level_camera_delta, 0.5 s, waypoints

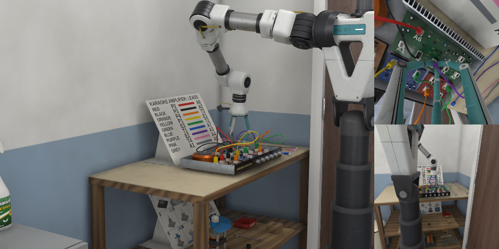R 214 449 2374, -3 99 13, 51 -10 85, 2, tips 0 -14 197, 3 3 198, -3 3 198. Base. Camera 1345, 0 15 99, 100 0 0

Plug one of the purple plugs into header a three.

R501514499500500500540t500525490i466479479m533479479 B500500500
